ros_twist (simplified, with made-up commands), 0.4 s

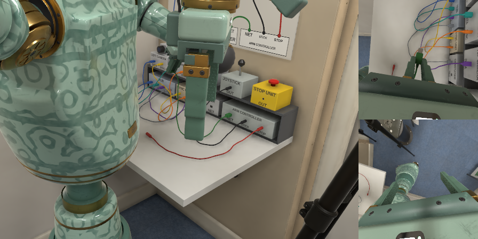R 349 -298 451, 0 0 -100, 0 -100 0, 110. L 115 556 238, -42 27 -87, 69 72 -10, 16. Base. Camera 393 -671 611, -17 89 -43, 98 21 4

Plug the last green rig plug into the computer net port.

right_twist: {linear: {x: 0.000, y: 0.000, z: 0.000}, angular: {x: 0.00, y: 0.00, z: 0.00}}
right_gripper: {position: 0.110}
left_twist: {linear: {x: 0.054, y: 0.052, z: 0.045}, angular: {x: -0.15, y: -0.16, z: -0.68}}
left_gripper: {position: 0.000}
cmd_vel: {linear: {x: 0.000, y: 0.000}, angular: {z: 0.000}}
